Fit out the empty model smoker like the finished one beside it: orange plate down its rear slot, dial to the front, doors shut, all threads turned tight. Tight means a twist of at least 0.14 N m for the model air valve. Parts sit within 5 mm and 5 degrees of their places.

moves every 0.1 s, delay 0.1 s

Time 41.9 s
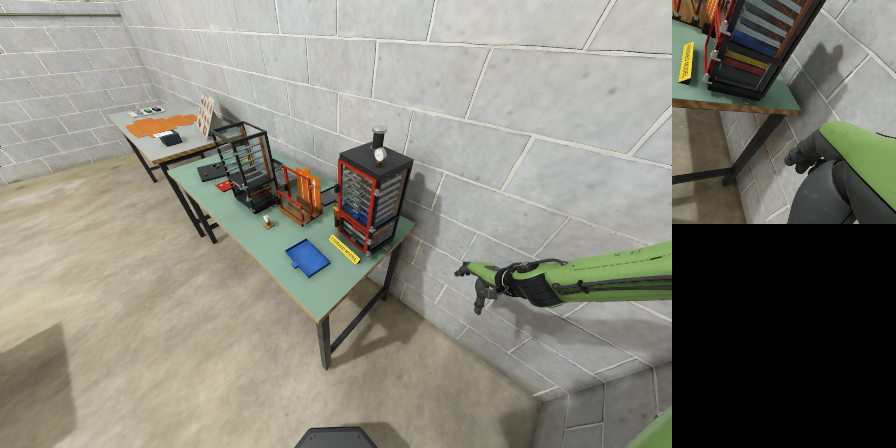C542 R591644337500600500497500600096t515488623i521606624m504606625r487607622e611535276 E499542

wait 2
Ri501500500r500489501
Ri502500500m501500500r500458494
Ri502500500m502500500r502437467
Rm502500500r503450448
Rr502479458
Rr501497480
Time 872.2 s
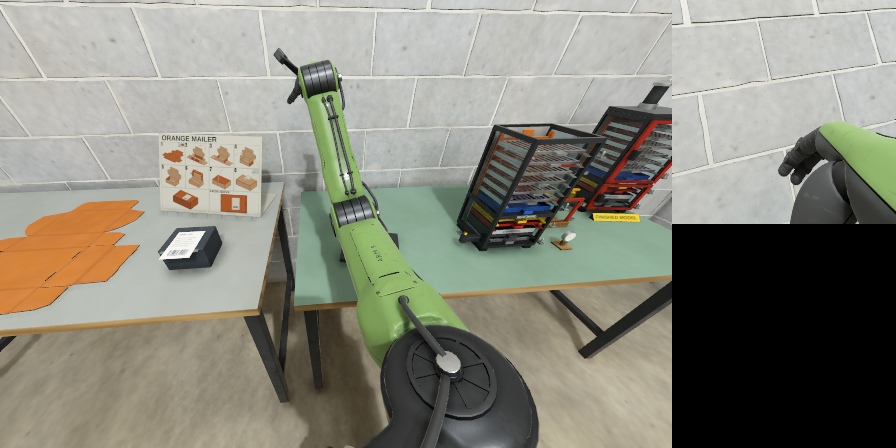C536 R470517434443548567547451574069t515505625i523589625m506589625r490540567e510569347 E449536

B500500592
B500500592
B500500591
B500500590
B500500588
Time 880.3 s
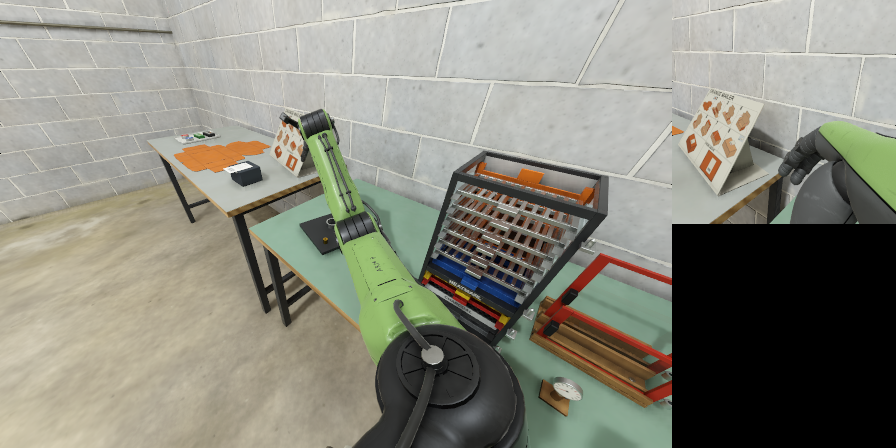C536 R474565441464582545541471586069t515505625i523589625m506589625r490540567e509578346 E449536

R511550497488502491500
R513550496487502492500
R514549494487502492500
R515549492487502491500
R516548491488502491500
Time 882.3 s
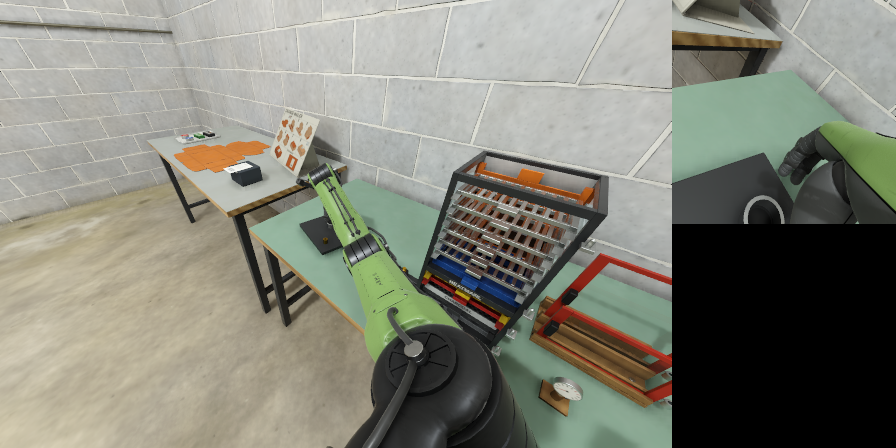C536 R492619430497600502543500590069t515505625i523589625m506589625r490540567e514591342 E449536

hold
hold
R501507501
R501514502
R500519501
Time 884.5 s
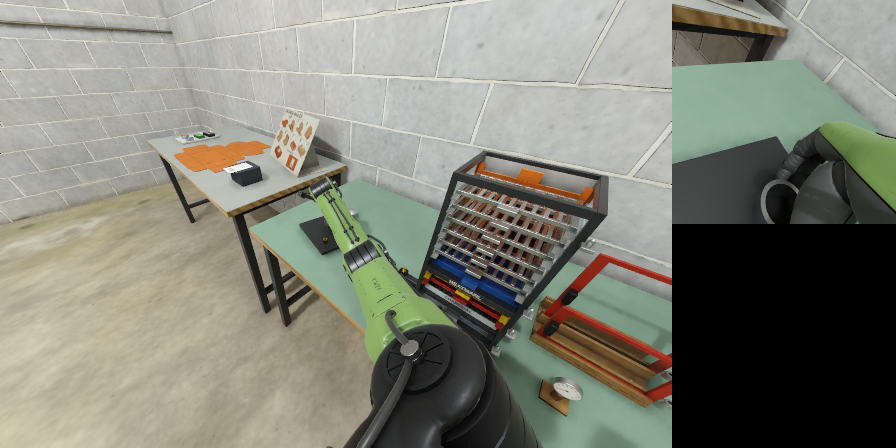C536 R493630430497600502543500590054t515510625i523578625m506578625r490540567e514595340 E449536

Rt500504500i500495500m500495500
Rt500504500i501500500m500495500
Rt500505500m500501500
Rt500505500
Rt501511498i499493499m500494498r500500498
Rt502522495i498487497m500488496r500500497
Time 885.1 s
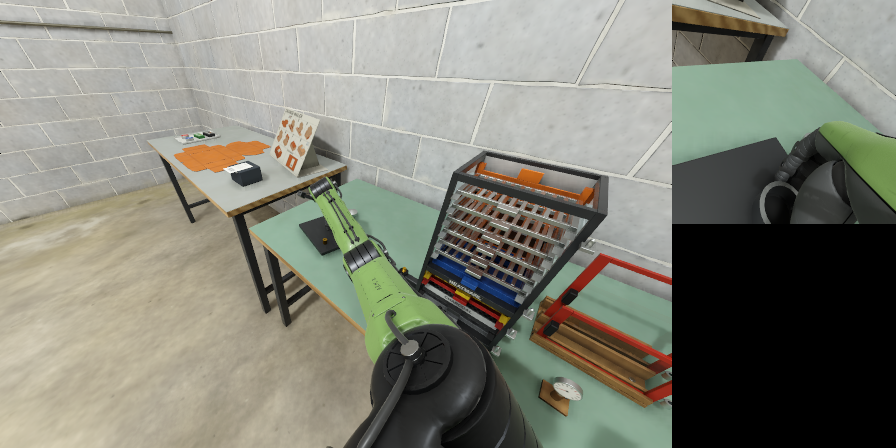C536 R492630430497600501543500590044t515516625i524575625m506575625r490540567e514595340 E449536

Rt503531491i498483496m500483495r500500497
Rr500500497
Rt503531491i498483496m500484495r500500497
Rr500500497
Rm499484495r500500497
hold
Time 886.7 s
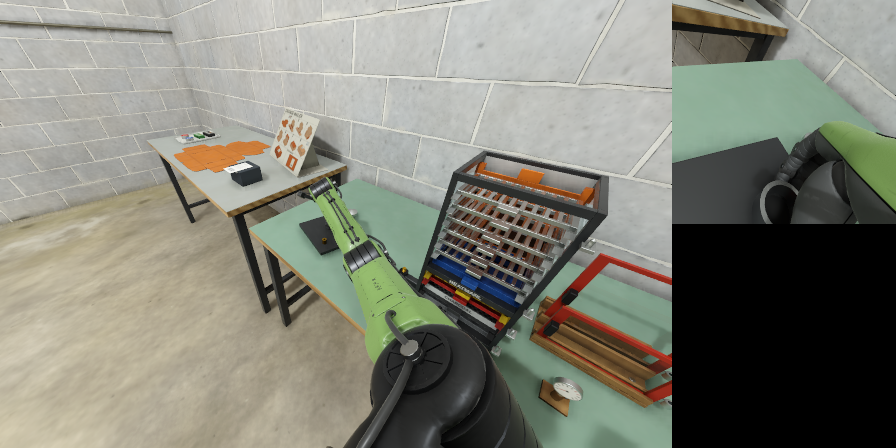C536 R493630430497600502543500590040t515517624i523572625m506572625r490538558e514595340 E449536

R499491500
R499482500
R500473501
R500469500
R500471499500500501500
R500477499
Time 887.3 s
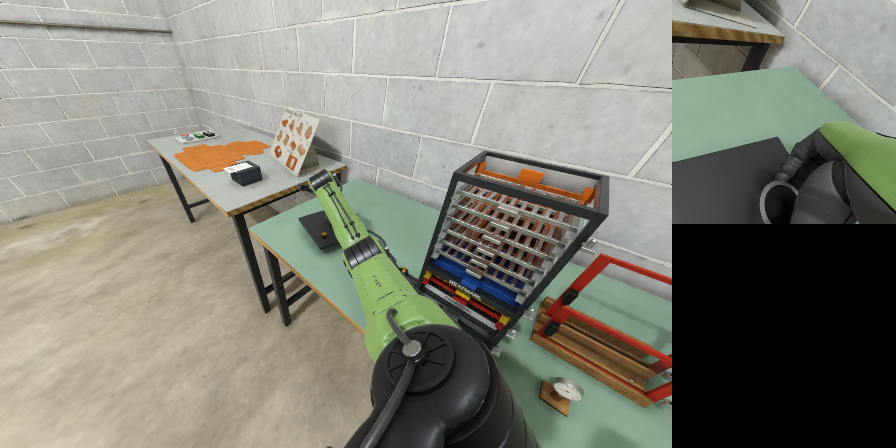C536 R493622430497600502543500590040t515517624i523572625m506572625r490538558e514592341 E449536

R501487499
hold
hold
hold
R490492498498497501500
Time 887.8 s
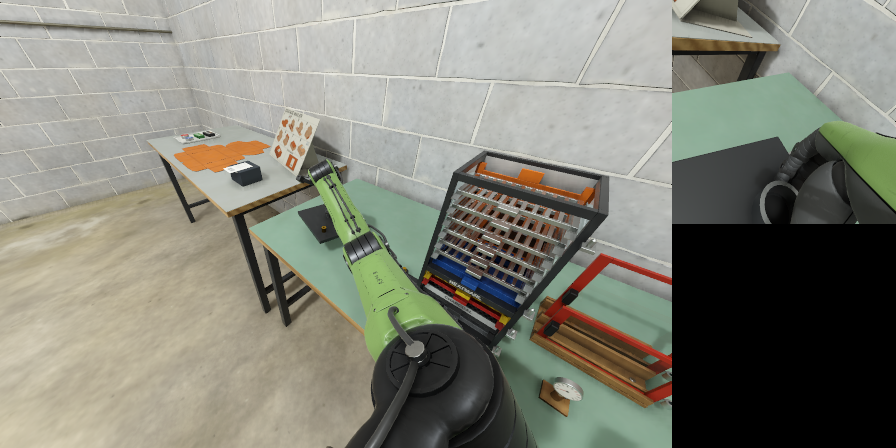C536 R493616430496600502543500590040t515517624i523572625m506572625r490538558e514590342 E449536

R481484497498493501500
R470474496497489501500
R464468494497486501500
R461463493497484502500
R462461492498484501500
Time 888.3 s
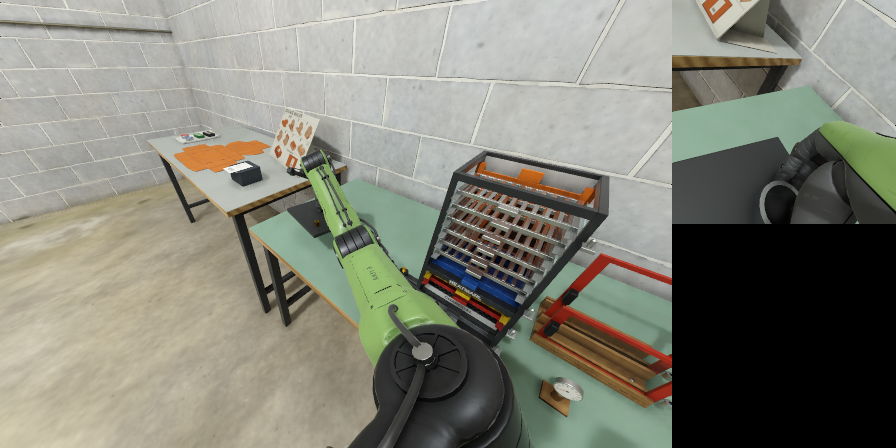C536 R482608429495600498530504595040t515517624i523572625m506572625r490538558e507585343 E449536

R463459491499484501500
R465459489500483501500
R467458489500484500500
R471460489500485500500
R477467490501488500500
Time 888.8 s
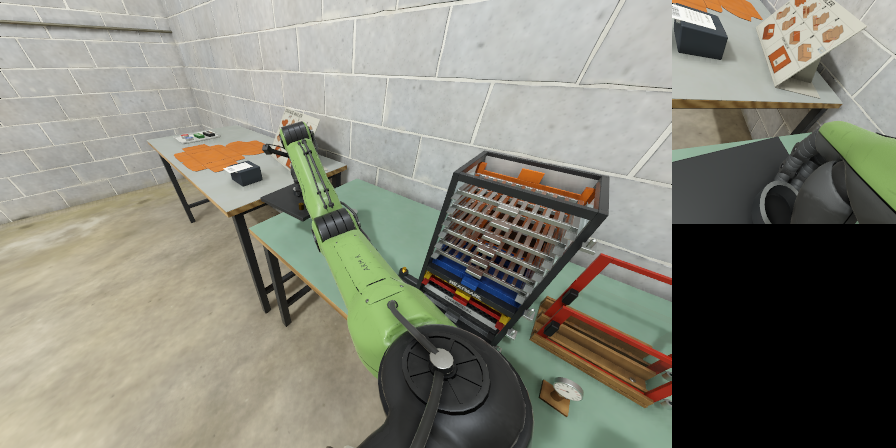C536 R464589424495600495501505600040t515517624i523572625m506572625r490538558e496574344 E449536

R485476493501491500500
R492487496
hold
R500498499
hold
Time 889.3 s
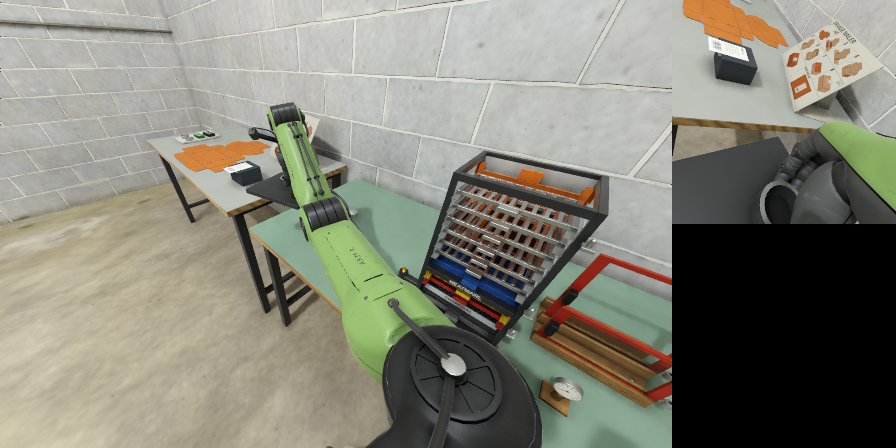C536 R457579421496600496488504599040t515517624i523572625m506572625r490538558e491568343 E449536

hold
hold
hold
R501498498
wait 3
R501497499
R501494499e500495500
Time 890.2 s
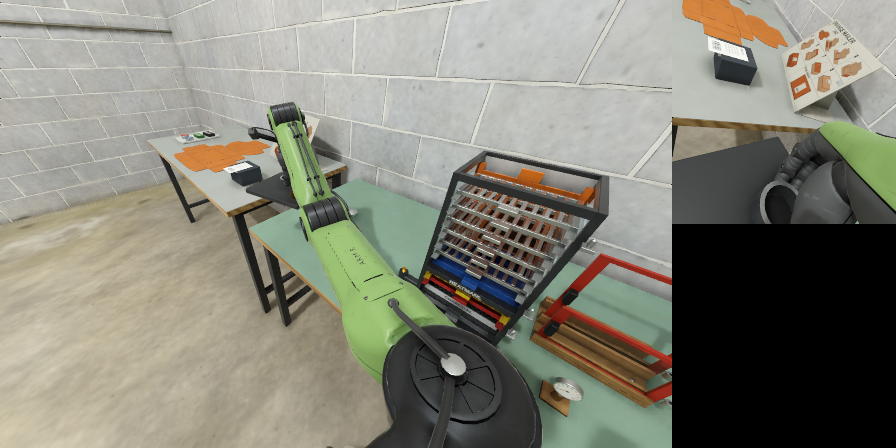C536 R457579421496600496488504599040t515517624i523572625m506572625r490538558e491568343 E449536

R501489499e500490500
R501483499e500484500
R500479499e500480500
R500474499e500476500
R500471498e500473500
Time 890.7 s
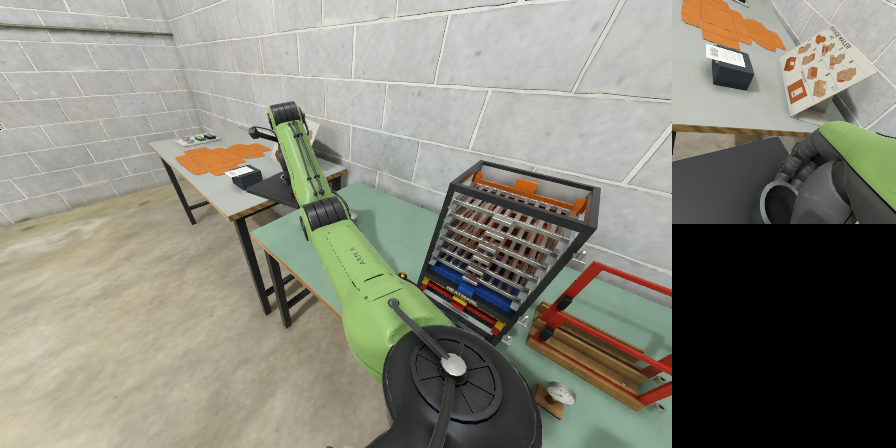C536 R457578421496600496488503599040t515517624i523572625m506572625r490538558e491569343 E449536

R500469498e500472500
R500472499e500473500
R500473499499500499500e500474500
R500475499e500475500
R500473499e500475500
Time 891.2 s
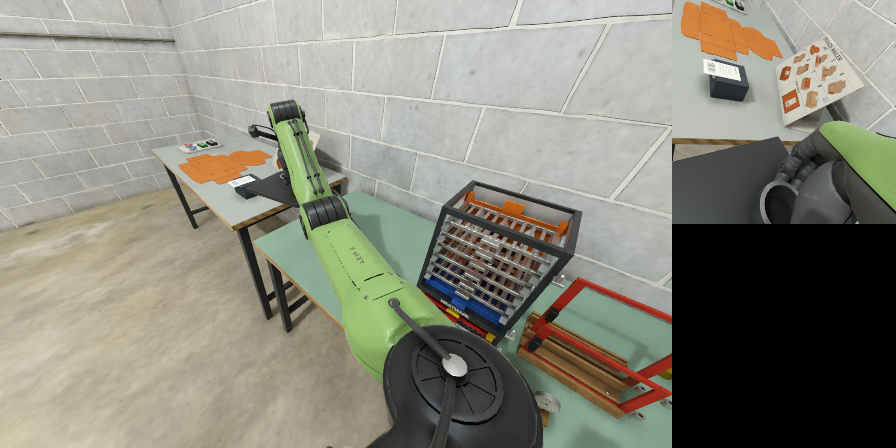C536 R457577421496600496488504599040t515517624i523572625m506572625r490538558e491568343 E449536

R500473499e500476500
R501473499e500475500
R501474499e500476500
R501474499e500476500
R500474499e500476500
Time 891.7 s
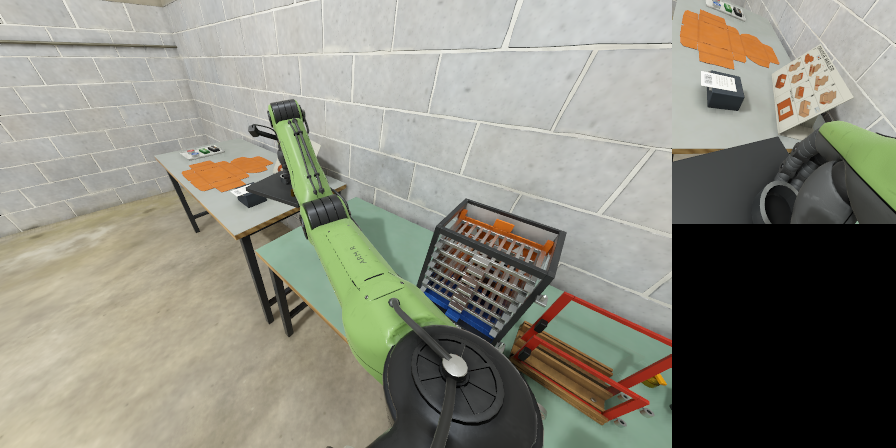C536 R457577421496600496488504599040t515517624i523572625m506572625r490538558e491568343 E449536

R500473499e500475500
R500474499e500476500
R500474499e500476500
R500474499e500476500
R500474499e500476500
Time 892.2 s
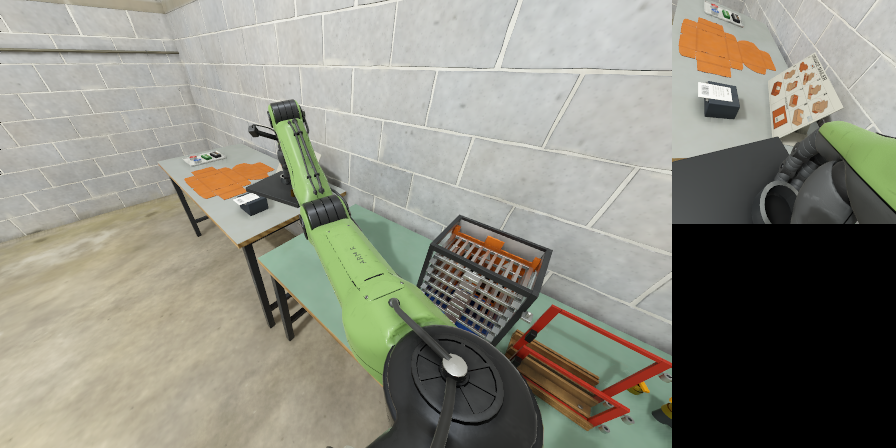C536 R457577421496600496488504599040t515517624i523572625m506572625r490538558e491568343 E449536

R500473499e500476500
R500474499e500476500
R500475499e500476500
R500478499e500479500
R501482499e501483500
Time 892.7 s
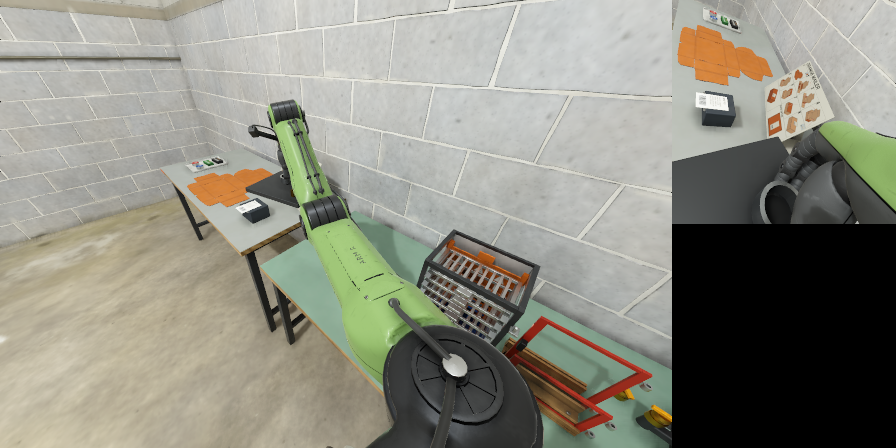C536 R457578421496600496488504599040t515517624i523572625m506572625r490538558e491568343 E449536

R501487499e501489500
hold
hold
hold
hold
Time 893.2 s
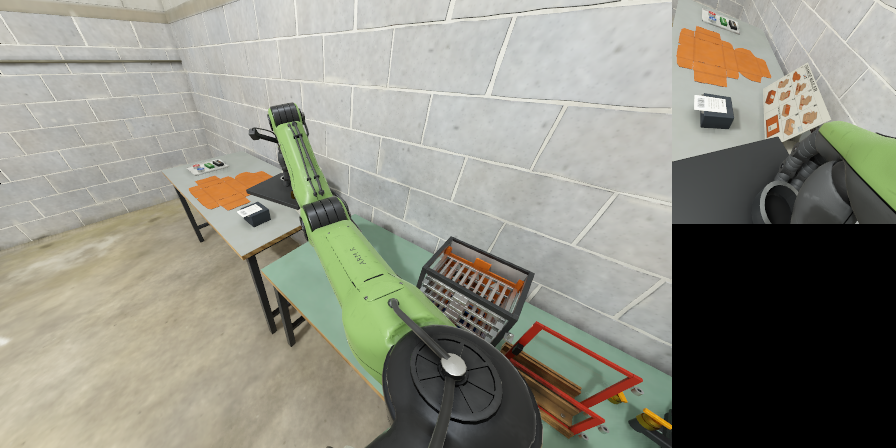C536 R457579421496600495488504599040t515517624i523572625m506572625r490538558e491568343 E449536

hold
B497500499
B489500496
R501497498 B479500491
R503496497500500500500 B469500487
B459501483
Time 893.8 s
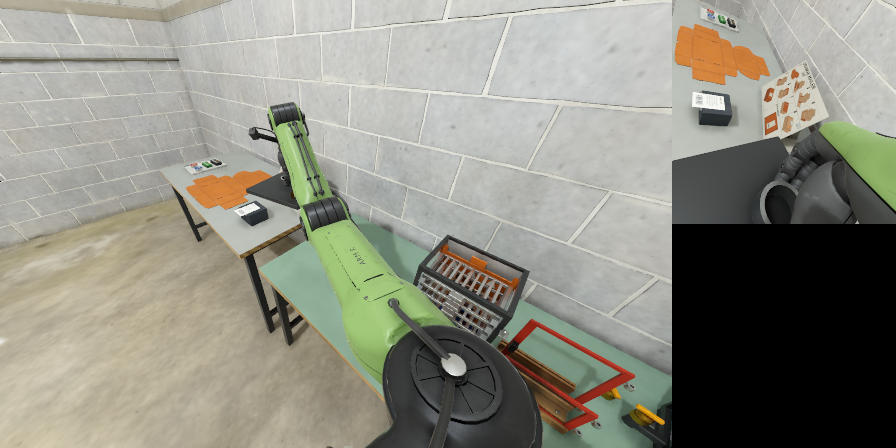C536 R457579421496600495488504599040t515517624i523572625m506572625r490538558e492567342 E449536

B450501479
R503496497 B443501476
B438501475
B433502472
B429502471
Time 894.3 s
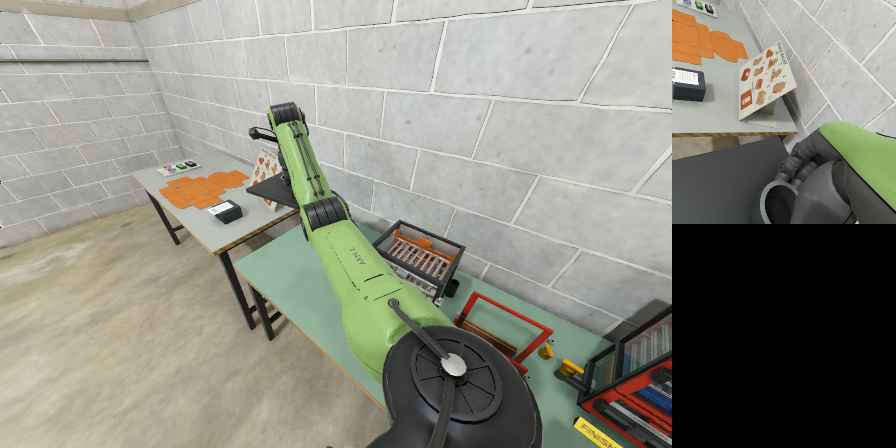C536 R457579421496600496488504599040t515517624i523572625m506572625r490538558e491567343 E449536

R502497498 B427502471
B427502472
B428502471
B430502472
B434502473
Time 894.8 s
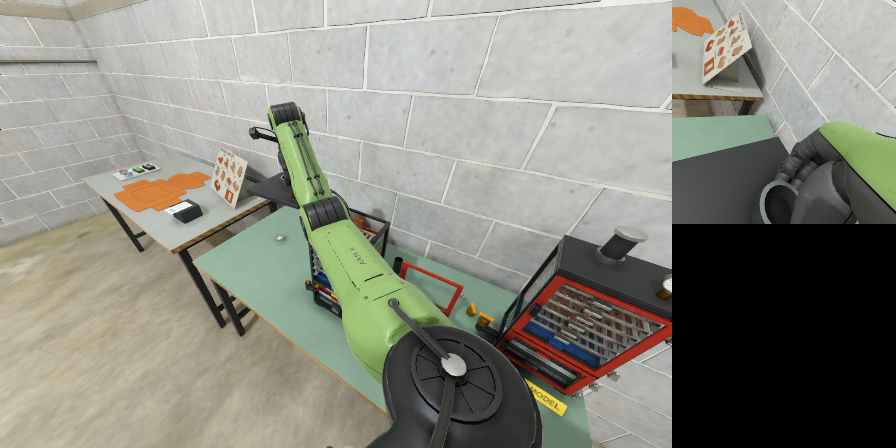C536 R457578421496600496488504599040t515517624i523572625m506572625r490538558e491567343 E449536

B440502476
B447501479
B455501483
R497500499 B464501486
B474501489
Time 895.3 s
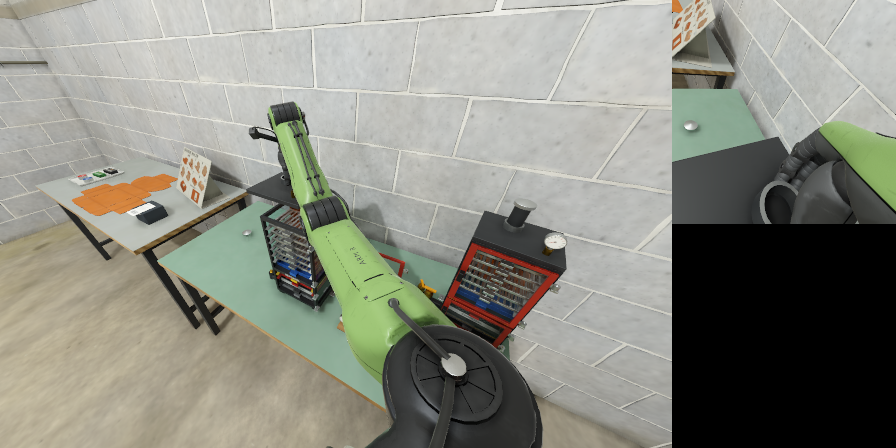C536 R457578421496600496488504599040t515517624i523572625m506572625r490538558e490567344 E449536

B484500494
hold
hold
hold
hold
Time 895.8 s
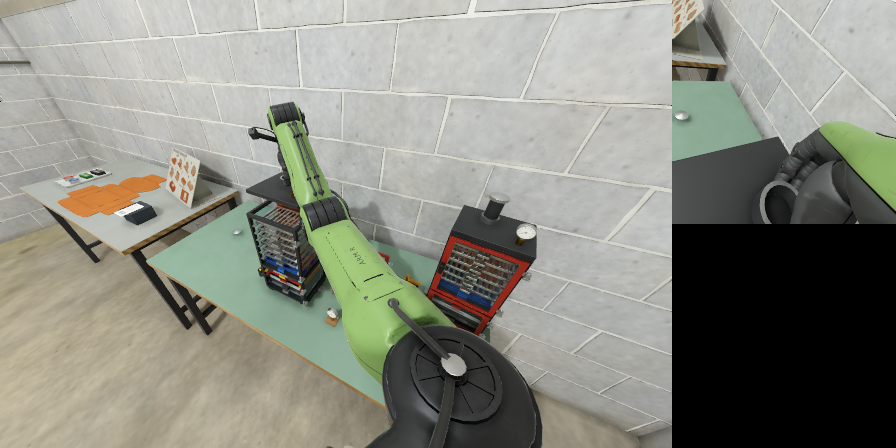C536 R457578421496600496488504599040t515517624i523572625m506572625r490538558e491567343 E449536

hold
hold
hold
hold
R495506499
